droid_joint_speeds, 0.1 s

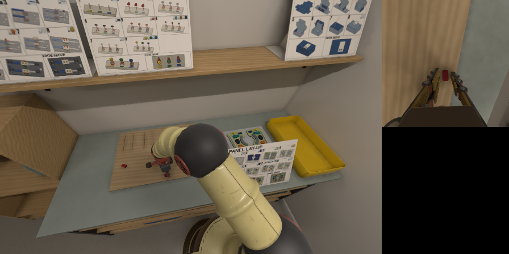R joints -53 16 39 93 0 32 110, 351 419 50, 0 -1 -100, -84 -54 0, 29. Torso joints 257. Base. Camera 51 213 904, 63 12 -77, 19 -98 0

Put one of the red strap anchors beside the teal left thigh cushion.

[0.01, 0.07, 0.03, -0.03, 0.00, -0.07, -0.01, 0.78, 0.000, 0.000, 0.000, 0.00]
